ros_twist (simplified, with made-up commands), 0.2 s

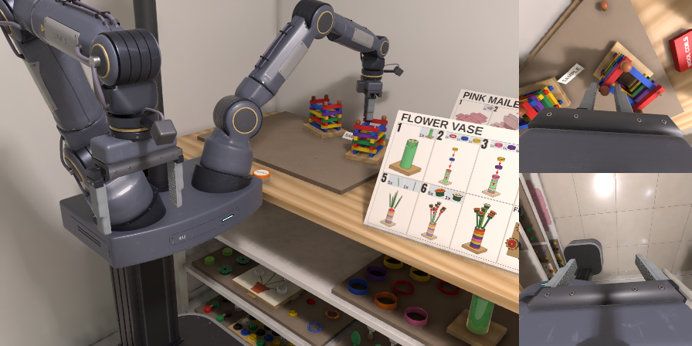R 428 -317 1089, 0 0 -100, 0 -100 0, 110. L 130 725 961, 0 0 -100, 73 -68 0, 32. Base. Camera 1011 -648 1426, -66 64 -39, 70 71 0

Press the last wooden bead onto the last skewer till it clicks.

right_twist: {linear: {x: 0.000, y: 0.000, z: 0.000}, angular: {x: 0.00, y: 0.00, z: 0.00}}
right_gripper: {position: 0.110}
left_twist: {linear: {x: 0.000, y: 0.000, z: 0.000}, angular: {x: 0.00, y: 0.00, z: 0.00}}
left_gripper: {position: 0.032}
cmd_vel: {linear: {x: 0.000, y: 0.000}, angular: {z: 0.00}}
